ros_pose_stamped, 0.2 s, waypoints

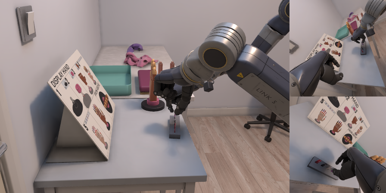R 445 27 80, 13 -15 -98, 98 14 11, 6, tips 15 31 124, 16 61 125, 6 44 75, -10 40 66, -21 39 60. L 397 302 223, 15 -13 -98, -74 64 -20, 11, tips 15 -28 124, 15 -66 126, 6 -44 74, -10 -40 66, -21 -39 59. Base. Camera 273 883 494, 30 -87 -38, -94 -33 0
right_pose: {position: {x: 0.4453, y: 0.0271, z: 0.0799}, orientation: {x: 0.656, y: 0.748, z: -0.016, w: 0.099}}
right_gripper: {position: 0.0062}
right_thumb: {thumb_x: 0.0151, thumb_y: 0.0313, thumb_z: 0.1244}
right_index: {index_x: 0.0156, index_y: 0.0614, index_z: 0.1254}
right_middle: {middle_x: 0.0063, middle_y: 0.0436, middle_z: 0.0747}
right_ring: {ring_x: -0.0099, ring_y: 0.0400, ring_z: 0.0661}
right_little: {little_x: -0.0213, little_y: 0.0390, little_z: 0.0597}
left_pose: {position: {x: 0.3974, y: 0.3020, z: 0.2226}, orientation: {x: -0.413, y: 0.905, z: -0.092, w: 0.043}}
left_gripper: {position: 0.0112}
left_thumb: {thumb_x: 0.0151, thumb_y: -0.0283, thumb_z: 0.1239}
left_index: {index_x: 0.0153, index_y: -0.0655, index_z: 0.1256}
left_middle: {middle_x: 0.0062, middle_y: -0.0435, middle_z: 0.0741}
left_ring: {ring_x: -0.0098, ring_y: -0.0401, ring_z: 0.0660}
left_little: {little_x: -0.0215, little_y: -0.0390, little_z: 0.0593}
base: {forward: 0.0000, left: 0.0000, turn_left: 0.000}

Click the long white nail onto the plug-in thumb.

right_pose: {position: {x: 0.4454, y: 0.0261, z: 0.0703}, orientation: {x: 0.659, y: 0.745, z: -0.012, w: 0.099}}
right_gripper: {position: 0.0065}
right_thumb: {thumb_x: 0.0150, thumb_y: 0.0310, thumb_z: 0.1247}
right_index: {index_x: 0.0155, index_y: 0.0620, index_z: 0.1255}
right_middle: {middle_x: 0.0062, middle_y: 0.0435, middle_z: 0.0747}
right_little: {little_x: -0.0215, little_y: 0.0393, little_z: 0.0595}
left_pose: {position: {x: 0.3975, y: 0.3020, z: 0.2225}, orientation: {x: -0.413, y: 0.905, z: -0.092, w: 0.043}}
left_gripper: {position: 0.0111}
left_thumb: {thumb_x: 0.0152, thumb_y: -0.0282, thumb_z: 0.1240}
left_index: {index_x: 0.0157, index_y: -0.0654, index_z: 0.1255}
left_middle: {middle_x: 0.0057, middle_y: -0.0435, middle_z: 0.0734}
left_little: {little_x: -0.0213, little_y: -0.0389, little_z: 0.0594}
base: {forward: 0.0000, left: 0.0001, turn_left: 0.000}
